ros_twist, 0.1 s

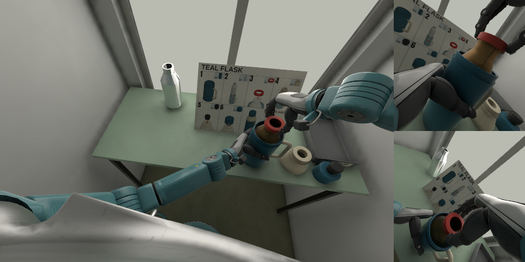R 488 -142 249, 0 0 -100, 88 47 0, 53, tips 15 11 125, 24 79 125, 7 80 125. L 479 -147 111, 22 -93 -30, -97 -23 -1, 96, tips 16 0 126, 21 -116 116, 5 -114 123. Camera 133 18 642, 55 14 -83, 25 -97 0

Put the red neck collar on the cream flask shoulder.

right_twist: {linear: {x: -0.001, y: 0.002, z: 0.014}, angular: {x: 0.00, y: 0.00, z: 0.00}}
right_gripper: {position: 0.038}
right_thumb: {thumb_x: -0.002, thumb_y: 0.018, thumb_z: -0.010}
right_index: {index_x: -0.006, index_y: -0.026, index_z: -0.007}
right_middle: {middle_x: 0.000, middle_y: -0.026, middle_z: -0.009}
left_twist: {linear: {x: 0.000, y: 0.000, z: 0.000}, angular: {x: 0.00, y: 0.00, z: 0.00}}
left_gripper: {position: 0.085}
left_thumb: {thumb_x: 0.000, thumb_y: 0.000, thumb_z: 0.000}
left_index: {index_x: 0.000, index_y: 0.000, index_z: 0.000}
left_middle: {middle_x: 0.000, middle_y: 0.000, middle_z: 0.000}
